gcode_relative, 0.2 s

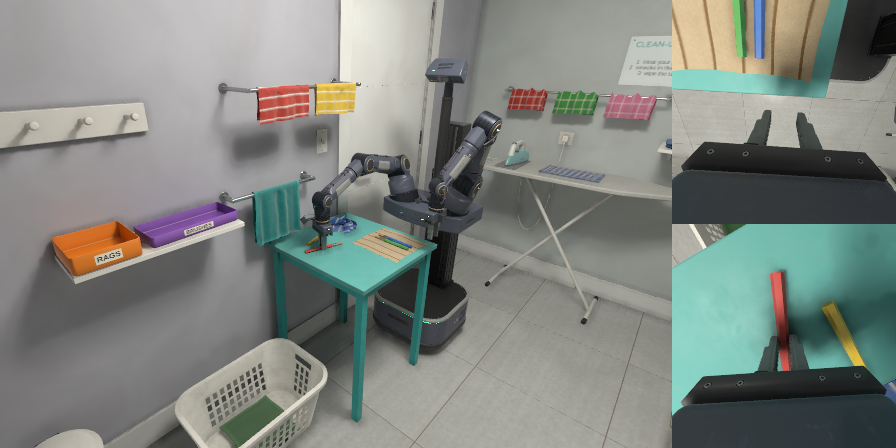R 684 -159 14, 0 0 -100, -30 -95 0, 15. L 350 205 78, 0 0 -100, -100 3 0, 36. Base. Camera 1764 925 796, -67 -62 -40, -68 73 1

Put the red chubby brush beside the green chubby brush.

T1 G91 G1 X-0.5 Y0.3 Z3.6 A0.0 B0.0 C1.7 S13.1
T2 G91 G1 X0.6 Y-0.1 Z-0.2
